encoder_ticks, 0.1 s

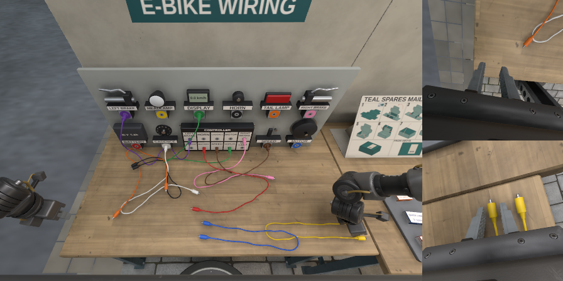R joints 60 49 -124 89 -63 -44 55, 332 -555 817, -1 -59 -81, -100 2 0, 28. L joints 77 82 -114 119 -52 -21 -65, 321 490 953, 10 -1 -99, -10 -99 0, 28. Torso joints 906. Base. Head 0 52. Camera 126 0 1595, 62 0 -78, 0 -100 0
2736,2603,641,3063,1327,1546,2669,28,2926,2981,750,3406,1458,1807,1304,28,906,0,0,2048,2048,2635

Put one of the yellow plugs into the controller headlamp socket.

2736,2602,642,3062,1325,1548,2672,0,2926,2981,750,3406,1457,1807,1304,28,906,0,0,2048,2047,2635
